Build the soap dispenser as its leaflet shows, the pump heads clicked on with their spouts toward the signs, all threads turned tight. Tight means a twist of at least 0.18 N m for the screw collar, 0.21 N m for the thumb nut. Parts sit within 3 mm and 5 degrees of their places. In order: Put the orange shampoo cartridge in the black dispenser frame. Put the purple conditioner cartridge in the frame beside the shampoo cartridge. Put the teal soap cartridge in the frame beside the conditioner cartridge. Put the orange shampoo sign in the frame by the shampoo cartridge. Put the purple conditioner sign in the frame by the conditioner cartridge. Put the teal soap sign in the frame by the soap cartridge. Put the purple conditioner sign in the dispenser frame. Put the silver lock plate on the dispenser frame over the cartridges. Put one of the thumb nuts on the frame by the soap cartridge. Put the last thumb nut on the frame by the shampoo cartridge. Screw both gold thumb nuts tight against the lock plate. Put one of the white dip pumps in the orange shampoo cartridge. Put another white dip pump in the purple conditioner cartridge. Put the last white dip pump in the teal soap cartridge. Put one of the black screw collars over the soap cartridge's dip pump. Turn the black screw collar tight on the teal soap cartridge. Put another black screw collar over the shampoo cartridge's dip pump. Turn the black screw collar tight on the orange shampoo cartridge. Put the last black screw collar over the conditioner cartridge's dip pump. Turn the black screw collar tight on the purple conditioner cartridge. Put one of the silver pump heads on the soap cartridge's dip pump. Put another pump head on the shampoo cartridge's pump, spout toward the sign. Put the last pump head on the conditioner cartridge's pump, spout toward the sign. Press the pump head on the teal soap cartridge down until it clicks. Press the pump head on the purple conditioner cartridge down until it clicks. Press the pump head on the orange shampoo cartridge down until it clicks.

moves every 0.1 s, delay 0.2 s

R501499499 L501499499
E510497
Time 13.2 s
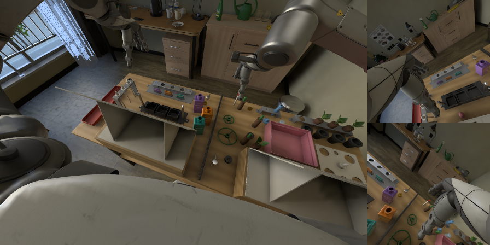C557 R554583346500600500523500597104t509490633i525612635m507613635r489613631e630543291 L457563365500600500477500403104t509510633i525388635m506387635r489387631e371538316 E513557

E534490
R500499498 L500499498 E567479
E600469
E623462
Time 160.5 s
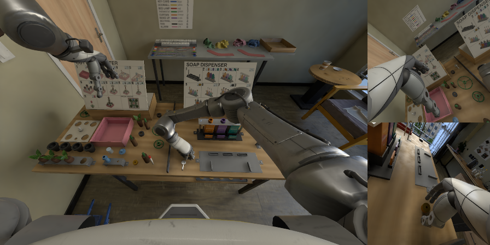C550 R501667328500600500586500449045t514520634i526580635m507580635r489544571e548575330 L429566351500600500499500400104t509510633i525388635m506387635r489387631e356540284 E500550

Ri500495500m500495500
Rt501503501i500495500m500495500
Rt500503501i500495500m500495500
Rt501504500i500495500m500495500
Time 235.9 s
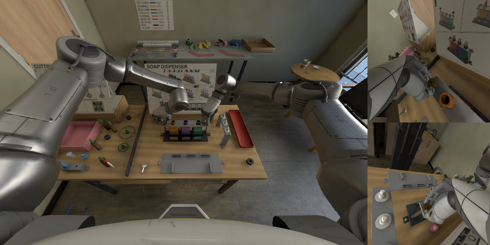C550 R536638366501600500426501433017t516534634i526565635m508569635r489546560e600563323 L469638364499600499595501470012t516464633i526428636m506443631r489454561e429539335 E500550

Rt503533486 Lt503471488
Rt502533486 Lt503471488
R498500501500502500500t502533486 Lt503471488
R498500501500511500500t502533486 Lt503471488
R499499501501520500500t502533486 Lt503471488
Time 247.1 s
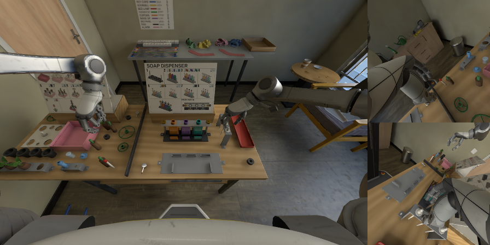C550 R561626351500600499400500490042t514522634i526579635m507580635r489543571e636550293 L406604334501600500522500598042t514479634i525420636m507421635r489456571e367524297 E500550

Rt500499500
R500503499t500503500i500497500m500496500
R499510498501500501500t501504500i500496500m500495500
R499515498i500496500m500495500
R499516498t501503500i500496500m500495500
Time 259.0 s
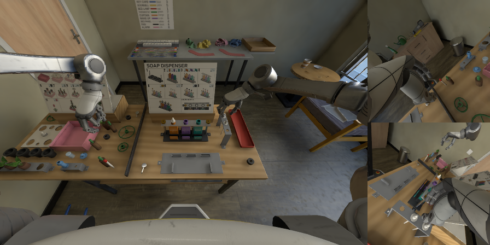C550 R560621364499600501400499490034t514526634i526576636m507576636r489544571e630551301 L406603334501600500522500598042t514479634i525420636m507421635r489456571e367524297 E500550

hold
hold
hold
hold
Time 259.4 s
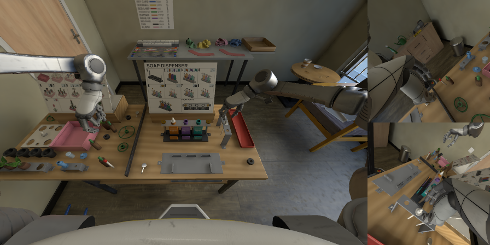C550 R562626364499600500400499490034t514526634i526576636m507576636r489544571e630554300 L407604334501600500522500598042t514479634i525420636m507421635r489456571e367524297 E500550

hold
R498500499
hold
hold
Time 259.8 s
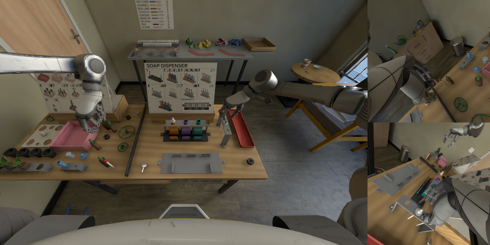C550 R561625364499600500400499490034t514526634i526576636m507576636r489544571e630554300 L406604334501600500522500598042t514479634i525420636m507421635r489456571e367524297 E500550

hold
R500506498t500502500i500497500m500497500
R500513498499500499500t501505500i500495500m500494500
R500516498i500495500
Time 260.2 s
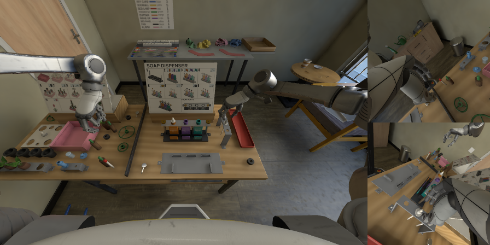C550 R561626364499600500400499490034t514526634i526576636m507576636r489544571e630554300 L406604334501600500522500598042t514479634i525420636m507421635r489456571e367524297 E500550

R500515499t501504500i500494500m500494500
R500515498t501504500i500494500m500494500
R500513498i500494500m500494500
R500507499t501504500i500494500m500494499
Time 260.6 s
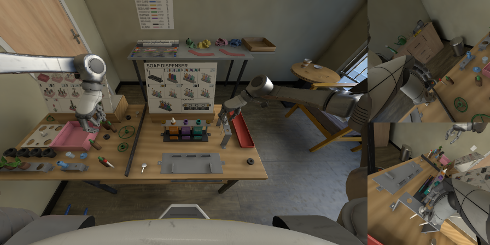C550 R561633364500600499400500490022t515531634i526569636m507569636r489544571e629557301 L406604334501600500522500598042t514479634i525420636m507421635r489456571e367524297 E500550

R500502499t501504500i500494500m500494499
Rt501504500i500494500m500494500
Rt501504500i500494500m500495500
Rt501504500i500494500m500495500
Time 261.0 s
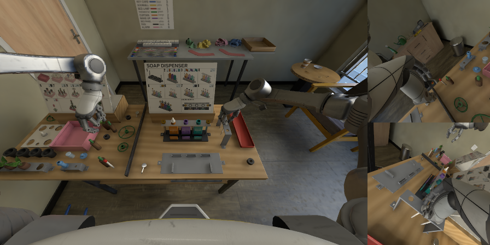C550 R561636364500600499400500490010t516536634i526562636m507561635r489544571e629559302 L406604334501600500522500598042t514479634i525420636m507421635r489456571e367524297 E500550

Rt500504499i499498499m500499499
Rt501510497i498496498m500497498r500500498
Rt502516494i498495496m499494496r500500497
Rt501513496i499494497m499494497r500500497
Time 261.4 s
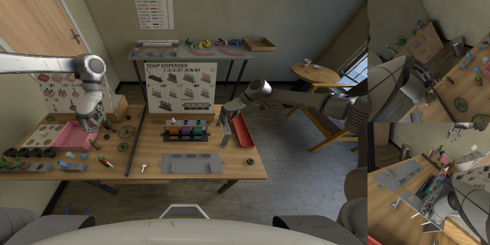C550 R561636364500600499400500490006t516536635i526558636m507559636r489544571e629559302 L406604334501600500522500598042t514479634i525420636m507421635r489456571e367524297 E500550

Rt500509497i499495498m500495497r500500497
R500497499t500507498r500500497
R500488499t500507498i498494498m500496498r500500497
R500477499t500508498r500501497
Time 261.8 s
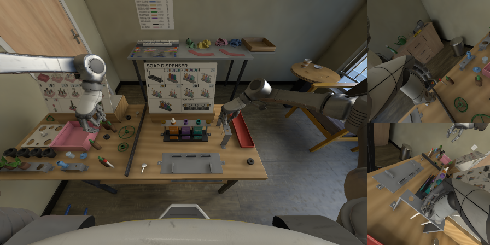C550 R561636364500600499400500490004t517539634i526559635m507558635r489544567e629559301 L406604334501600500522500598042t514479634i525420636m507421635r489456571e367524297 E500550

R500467499t500508497r500501497
R500460499t500508497r500501497
R500457499t500508497r500501497
R500458499t500509497
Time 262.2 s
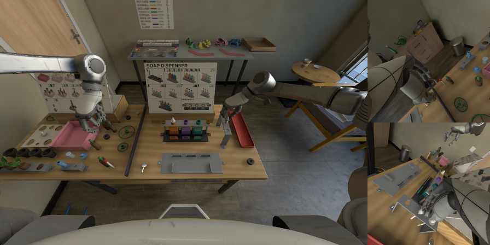C550 R561625364500600500400500490004t517539634i526559636m507558635r489545563e630555301 L406604334501600500522500598042t514479634i525420636m507421635r489456571e367524297 E500550

R500457499t500508498r500501498
R498457499t500508498r500501499
R490456499t500508498e494477505
R478458499t500508497
